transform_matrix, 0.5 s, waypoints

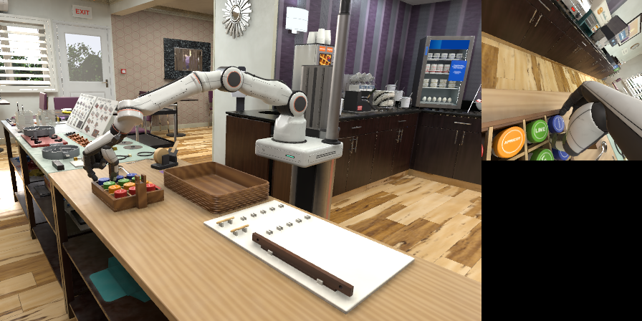R 841 -288 849, -15 -14 -98, 67 -75 0, 29, tips 21 31 177, 22 102 178, 9 62 105, -14 57 93, -31 56 84. Base. Camera 1314 938 1248, -68 -69 -25, -72 70 3
matrix: 0.731 0.665 -0.153 0.841 0.651 -0.747 -0.136 -0.288 -0.205 -0.001 -0.979 0.849; gripper: 0.029; thumb: 0.021 0.031 0.177; index: 0.022 0.102 0.178; middle: 0.009 0.062 0.105; ring: -0.014 0.057 0.093; little: -0.031 0.056 0.084
base: 0.000 0.000 0.000

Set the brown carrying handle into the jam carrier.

matrix: 0.711 0.689 -0.139 0.834 0.677 -0.725 -0.129 -0.251 -0.189 -0.003 -0.982 0.915; gripper: 0.022; thumb: 0.021 0.038 0.177; index: 0.021 0.096 0.178; middle: 0.009 0.062 0.106; ring: -0.014 0.057 0.094; little: -0.030 0.056 0.084
